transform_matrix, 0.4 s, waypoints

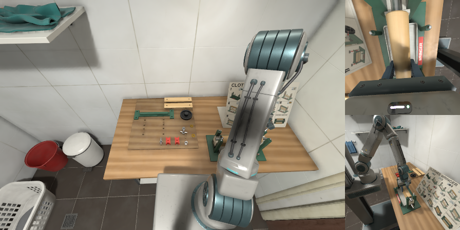R 375 -217 883, 0 0 -100, -100 -3 0, 41. Base. Camera -1 152 1567, 62 1 -78, 2 -100 0
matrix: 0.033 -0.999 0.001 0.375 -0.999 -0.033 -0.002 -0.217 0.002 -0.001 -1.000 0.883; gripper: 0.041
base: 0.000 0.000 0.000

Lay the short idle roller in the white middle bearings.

matrix: 0.025 -1.000 0.001 0.375 -1.000 -0.025 -0.003 -0.217 0.003 -0.001 -1.000 0.882; gripper: 0.056
